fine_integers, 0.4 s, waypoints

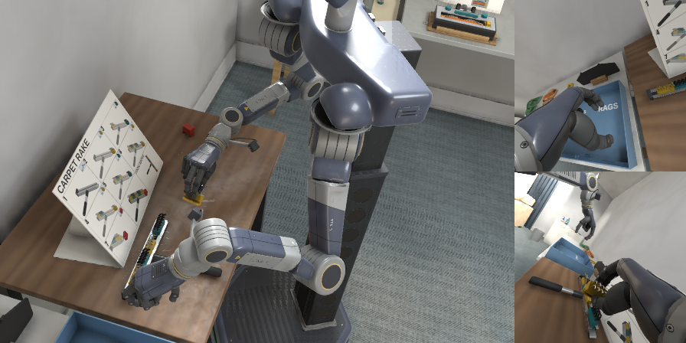R 340 -7 146, 39 48 -79, 54 58 62, 17, tips 15 31 124, 24 64 125, 6 64 125, -10 43 56, -22 42 51. L 484 344 209, 0 0 -100, -99 13 0, 58, tips 15 -10 124, 24 -83 125, 6 -83 125, -10 -40 66, -21 -39 60. Base. Camera 525 1011 1238, -24 -68 -69, -97 24 10
34011,-748,14568,10003,26084,9158,1728,1504,3128,12411,2356,6350,12529,616,6361,12505,-984,4336,5569,-2198,4162,5066,48355,34365,20876,-20758,23565,-52,5831,1477,-994,12447,2409,-8306,12504,624,-8344,12544,-982,-3984,6594,-2117,-3886,5961,0,0,0

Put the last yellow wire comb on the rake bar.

36798,-1175,15423,14780,22261,9072,235,1611,4411,12029,2270,5668,12331,592,5719,12238,-995,4275,5594,-2143,4124,5098,48353,34390,20874,-20761,23565,-54,5840,1465,-1006,12448,2411,-8310,12501,621,-8361,12547,-986,-3982,6580,-2135,-3930,5923,-2,15,-1
